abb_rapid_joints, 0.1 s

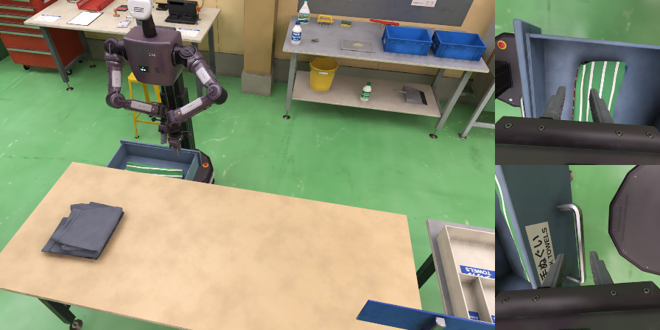R joints 38 -1 -139 88 -32 -85 80, 155 -4 678, 56 1 -83, -83 -2 -56, 37. L joints 69 48 -113 112 -56 -30 59, 335 183 791, 6 0 -100, 100 2 6, 37. Torso joints 795. Base. Camera 1700 905 2217, -68 -14 -72, -22 98 1
T_ROB_R: MoveAbsJ [38.3,-1.2,-139.0,88.0,-32.1,-84.7,80.0], vmax, fine, tool0;
T_ROB_R: g_MoveTo 37.3;
T_ROB_L: MoveAbsJ [69.0,47.8,-112.9,111.9,-56.0,-29.7,59.4], vmax, fine, tool0;
T_ROB_L: g_MoveTo 37.0;
Set_torso [794.8];
Set_base [0.0,0.0,0.0];

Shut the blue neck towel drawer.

T_ROB_R: MoveAbsJ [37.7,-3.1,-141.2,85.0,-30.6,-83.5,80.7], vmax, fine, tool0;
T_ROB_R: g_MoveTo 37.8;
T_ROB_L: MoveAbsJ [69.0,47.8,-112.8,111.9,-56.0,-29.6,59.5], vmax, fine, tool0;
